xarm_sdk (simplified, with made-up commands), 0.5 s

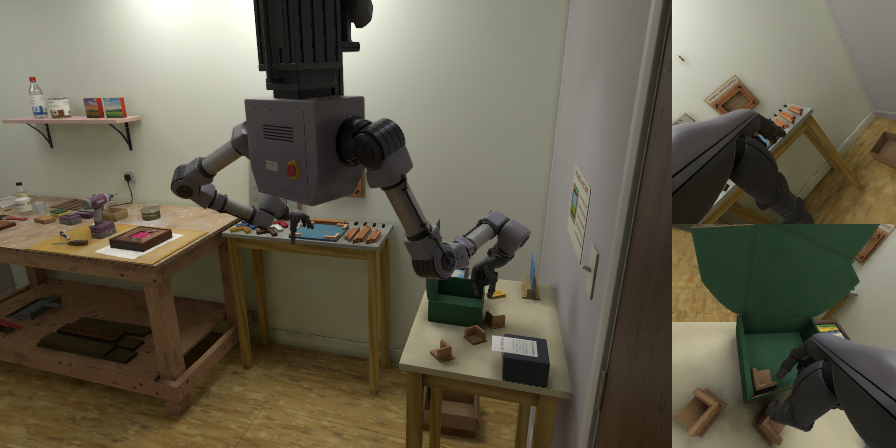R 445 -310 109, -19 -15 -97, 28 94 -20, 19, tips 15 23 124, 23 70 125, 5 43 74, -11 40 66, -27 38 60. L 319 430 173, 26 4 -97, -95 -17 -26, 96, tips 15 12 123, 26 -105 124, 5 -106 125, -16 -106 122, -40 -102 103. Base. Camera -806 -951 811, 65 68 -32, 71 -70 -4
right.set_servo_cartesian([445.4, -309.7, 109.1, -168.4, -7.7, 162.1])
right.set_gripper_position(168)
right.move_thumb(15.3, 22.8, 124.2)
right.move_index(22.6, 70.4, 125.5)
right.move_middle(5.0, 43.1, 74.4)
right.move_ring(-11.3, 40.3, 66.0)
right.move_little(-27.1, 37.9, 59.7)
left.set_servo_cartesian([319.1, 430.0, 172.8, -165.0, -0.1, -80.0])
left.set_gripper_position(850)
left.move_thumb(15.0, 12.0, 123.1)
left.move_index(25.9, -105.4, 124.4)
left.move_middle(5.0, -106.2, 125.3)
left.move_ring(-16.1, -106.3, 121.7)
left.move_little(-39.7, -102.1, 103.2)
base.move(0.0, 0.0, 0.0)

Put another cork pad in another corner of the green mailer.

right.set_servo_cartesian([462.7, -338.4, 116.8, -164.9, -13.9, 141.1])
right.set_gripper_position(167)
right.move_thumb(15.4, 22.5, 124.2)
right.move_index(23.0, 70.4, 125.5)
right.move_middle(5.0, 43.2, 74.5)
right.move_ring(-11.5, 40.4, 65.6)
right.move_little(-27.2, 37.9, 59.5)
left.set_servo_cartesian([319.3, 430.0, 172.9, -165.0, -0.1, -80.0])
base.move(0.0, 0.1, 0.0)
